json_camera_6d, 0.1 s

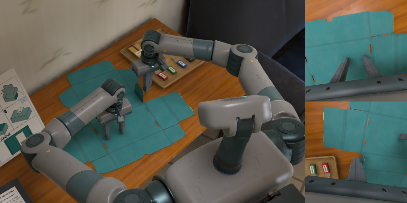R -25 -55 1808, -8 65 76, -87 33 -37, 0. L -151 127 1717, -5 64 77, -87 35 -35, 50. Base. Camera 1420, 5 -64 -77
{"right": {"position": [-0.025, -0.055, 1.808], "rotation": [0.493, 0.687, -0.534, -0.866, 0.333, -0.372], "gripper": 0.000}, "left": {"position": [-0.151, 0.127, 1.717], "rotation": [0.493, 0.682, -0.540, -0.869, 0.353, -0.346], "gripper": 0.050}, "base": [0.000, 0.000, 0.000]}

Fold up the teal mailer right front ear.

{"right": {"position": [0.030, -0.017, 1.789], "rotation": [0.494, 0.683, -0.538, -0.868, 0.352, -0.350], "gripper": 0.000}, "left": {"position": [-0.151, 0.134, 1.724], "rotation": [0.491, 0.681, -0.544, -0.870, 0.353, -0.344], "gripper": 0.050}, "base": [0.000, 0.000, 0.000]}
